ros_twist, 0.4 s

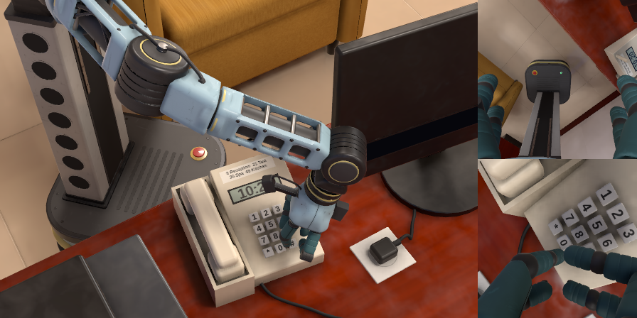R 508 -453 76, -31 -18 -93, -12 98 -15, 0, tips 1 1 132, 19 13 106, -19 12 106, -19 -12 106. L 468 -85 403, 0 0 -100, 0 -100 0, 112, tips 19 66 131, 19 -66 131, -19 -66 131, -19 66 131. Camera 630 -1132 1224, -17 57 -80, 97 26 -2

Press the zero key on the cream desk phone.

right_twist: {linear: {x: -0.016, y: -0.002, z: -0.018}, angular: {x: 0.00, y: 0.00, z: 0.00}}
right_gripper: {position: 0.000}
right_thumb: {thumb_x: 0.000, thumb_y: 0.000, thumb_z: 0.000}
right_index: {index_x: 0.000, index_y: 0.000, index_z: 0.000}
right_middle: {middle_x: 0.000, middle_y: 0.000, middle_z: 0.000}
right_ring: {ring_x: 0.000, ring_y: 0.000, ring_z: 0.000}
left_twist: {linear: {x: 0.000, y: 0.000, z: 0.000}, angular: {x: 0.00, y: 0.00, z: 0.00}}
left_gripper: {position: 0.112}
left_thumb: {thumb_x: 0.000, thumb_y: 0.000, thumb_z: 0.000}
left_index: {index_x: 0.000, index_y: 0.000, index_z: 0.000}
left_middle: {middle_x: 0.000, middle_y: 0.000, middle_z: 0.000}
left_ring: {ring_x: 0.000, ring_y: 0.000, ring_z: 0.000}
